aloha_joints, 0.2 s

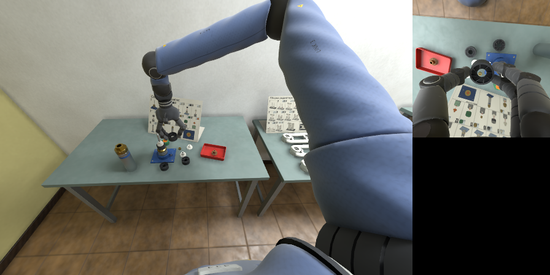R joints 116 18 -116 103 -68 21 97, 738 -8 222, -1 -1 -100, 23 97 -1, 43, tips 0 -34 176, 15 32 178, -15 32 178. Torso joints 643. Base. Head -16 41. Camera 138 -27 706, 72 -21 -66, -28 -96 0
[2.033, 0.320, -2.025, 1.803, -1.189, 0.361, 1.686, 0.28, 0.000, -0.034, 0.176, 0.015, 0.032, 0.178, -0.015, 0.032, 0.178, 0.643, 0.000, 0.000, 0.000, -0.281, 0.716]

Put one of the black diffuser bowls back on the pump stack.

[2.042, 0.249, -2.015, 1.694, -1.205, 0.410, 1.654, 0.18, 0.000, -0.021, 0.173, 0.015, 0.023, 0.176, -0.015, 0.021, 0.175, 0.643, 0.000, 0.000, 0.000, -0.278, 0.717]
